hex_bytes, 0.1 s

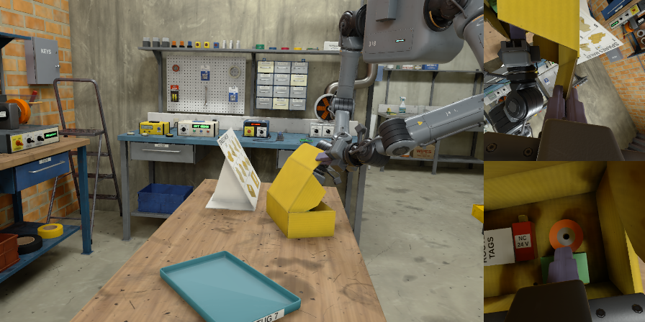R 220 423 1352, -44 89 -9, -21 0 98, 0. L 259 232 1204, -48 26 84, -73 -65 -22, 6. Base. Camera 482, 1 20 98, 100 -3 0

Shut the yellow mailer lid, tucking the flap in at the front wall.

8048047F8800800800FF3800800800800800800FEB800800800
